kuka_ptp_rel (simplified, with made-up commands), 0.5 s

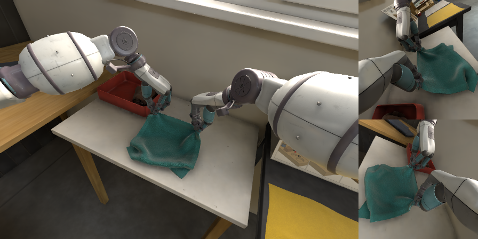R joints 93 40 -90 86 89 -42 -20, 778 -91 91, -1 -1 -100, 49 87 -1, 0, tips 24 51 152, 28 65 154, 6 65 153. L joints 64 25 -38 80 68 -76 -42, 780 85 91, -1 0 -100, -31 95 0, 0, tips 20 -49 153, 31 -58 153, 6 -62 155. Torso joints 494. Base. Camera 335 -158 514, 70 23 -68, 40 -91 11

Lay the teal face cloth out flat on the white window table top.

R: PTP_REL {A1 -2.47, A2 -7.86, A3 1.67, A4 -16.39, A5 5.04, A6 0.98, A7 -8.24}
L: PTP_REL {A1 5.12, A2 -6.31, A3 -0.47, A4 -18.55, A5 0.42, A6 4.17, A7 -9.48}
